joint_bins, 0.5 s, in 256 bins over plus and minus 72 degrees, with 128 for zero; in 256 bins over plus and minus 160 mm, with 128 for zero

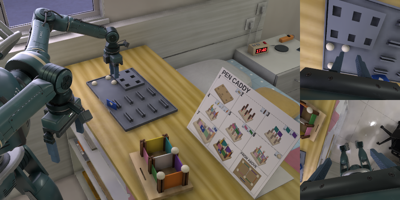R joints 125 21 -89 100 -56 97 -98, 352 -28 332, 0 0 -100, 0 -100 0, 110. L joints 65 124 -91 90 105 -68 16, 122 679 75, 1 0 -100, 80 -60 1, 34. Torso joints 410. Base. Camera 799 -563 980, -29 74 -60, 93 37 1

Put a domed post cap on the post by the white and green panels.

128 128 128 128 128 128 128 255 132 126 121 123 128 132 124 79 128 128 128 128
